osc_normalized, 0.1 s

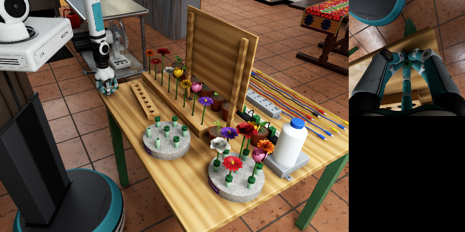R 219 339 815, 0 0 -100, 70 72 0, 19, tips 0 -16 147, 16 -5 146, 10 15 147, -11 15 146, -16 -6 146. Base. Camera 669 -820 1578, -6 79 -61, 100 8 1

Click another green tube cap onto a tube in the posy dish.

[0.000, 0.000, 0.000, 0.000, 0.000, 0.000, 0.95, 0.000, 0.000, 0.000, 0.000, 0.000, 0.000, 0.000, 0.000, 0.000, 0.000, 0.000, 0.000, 0.000, 0.000, 0.000, 0.000, 0.000, 0.000]
